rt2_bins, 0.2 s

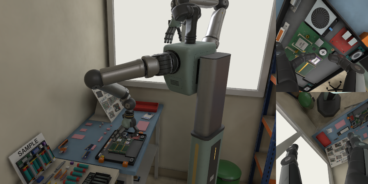R 292 -179 604, 0 0 -100, 0 100 0, 126, tips 0 -75 145, 23 74 147, 0 74 147, -23 74 147. L 276 284 28, 2 4 -100, -40 -92 -4, 28, tips 0 24 130, 23 -101 131, 0 -22 131, -23 -102 129. Base. Camera -660 1139 790, 66 -67 -34, -71 -71 0

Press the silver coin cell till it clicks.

0 128 128 128 128 128 128 0 128 128 128 128 128 128 128 128 128 128 128 128 128 127 127 126 128 128 217 128 127 128 128 128 128 128 129 128 128 128 128 128 128 128
